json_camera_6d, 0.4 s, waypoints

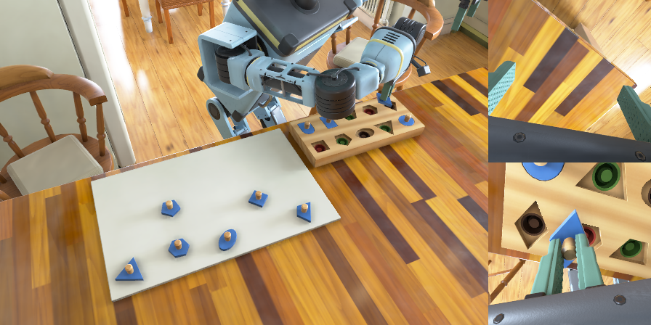R 443 -213 1198, -1 67 74, -64 56 -52, 15. L 706 -461 1234, 0 67 74, 68 -54 49, 110. Base. Camera 853, 0 -67 -74
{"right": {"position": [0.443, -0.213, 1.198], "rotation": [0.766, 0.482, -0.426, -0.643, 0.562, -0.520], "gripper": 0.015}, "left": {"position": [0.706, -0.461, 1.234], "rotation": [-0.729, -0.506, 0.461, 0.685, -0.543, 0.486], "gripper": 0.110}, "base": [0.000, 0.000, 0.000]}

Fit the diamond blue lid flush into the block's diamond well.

{"right": {"position": [0.481, -0.219, 1.242], "rotation": [0.705, 0.529, -0.472, -0.709, 0.523, -0.473], "gripper": 0.009}, "left": {"position": [0.705, -0.461, 1.235], "rotation": [-0.729, -0.509, 0.458, 0.684, -0.541, 0.489], "gripper": 0.110}, "base": [-0.001, 0.000, 0.000]}
